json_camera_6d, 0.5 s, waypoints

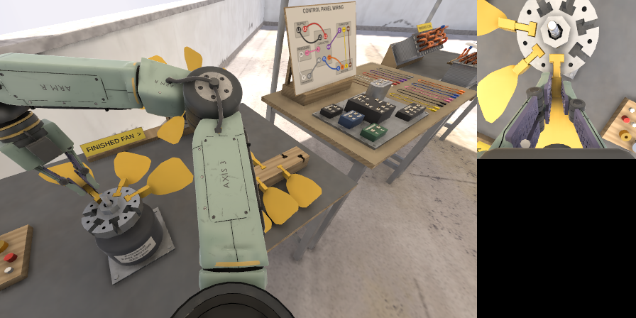R -355 59 442, 19 73 66, -53 64 -55, 13. Base. Camera 558, 0 -73 -69
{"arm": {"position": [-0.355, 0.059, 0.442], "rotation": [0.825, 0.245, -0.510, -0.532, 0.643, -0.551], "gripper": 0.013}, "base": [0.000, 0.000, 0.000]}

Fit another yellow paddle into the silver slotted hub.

{"arm": {"position": [-0.357, 0.065, 0.453], "rotation": [0.813, 0.139, -0.566, -0.523, 0.602, -0.604], "gripper": 0.007}, "base": [0.000, 0.000, 0.000]}
